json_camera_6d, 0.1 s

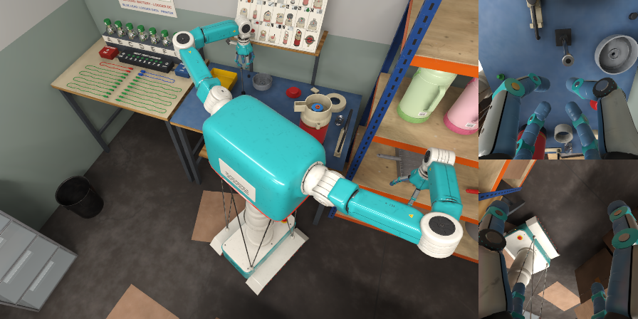R 662 119 1128, 8 57 82, -47 74 -47, 126, tips 0 -72 124, 72 0 123, 0 73 123, -73 0 123. L 29 -495 1526, 5 57 82, -32 -77 56, 29, tips 0 21 123, 22 0 123, 0 -21 123, -21 0 123. Base. Camera 2019, -6 -56 -82
{"right": {"position": [0.662, 0.119, 1.128], "rotation": [0.877, 0.353, -0.326, -0.475, 0.743, -0.471], "gripper": 0.126, "thumb": [0.000, -0.072, 0.124], "index": [0.072, 0.000, 0.123], "middle": [0.000, 0.073, 0.123], "ring": [-0.073, 0.000, 0.123]}, "left": {"position": [0.029, -0.495, 1.526], "rotation": [-0.946, 0.293, -0.142, -0.321, -0.767, 0.555], "gripper": 0.029, "thumb": [0.000, 0.021, 0.123], "index": [0.022, 0.000, 0.123], "middle": [0.000, -0.021, 0.123], "ring": [-0.021, 0.000, 0.123]}, "base": [0.000, 0.000, 0.000]}

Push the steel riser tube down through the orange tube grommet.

{"right": {"position": [0.662, 0.119, 1.128], "rotation": [0.877, 0.352, -0.327, -0.474, 0.743, -0.471], "gripper": 0.126, "thumb": [0.000, -0.072, 0.124], "index": [0.073, 0.000, 0.123], "middle": [0.000, 0.073, 0.124], "ring": [-0.073, 0.000, 0.123]}, "left": {"position": [0.012, -0.500, 1.549], "rotation": [-0.907, 0.372, -0.200, -0.418, -0.733, 0.537], "gripper": 0.029, "thumb": [0.000, 0.021, 0.123], "index": [0.022, 0.000, 0.123], "middle": [0.000, -0.021, 0.123], "ring": [-0.021, 0.000, 0.123]}, "base": [0.000, 0.000, 0.000]}
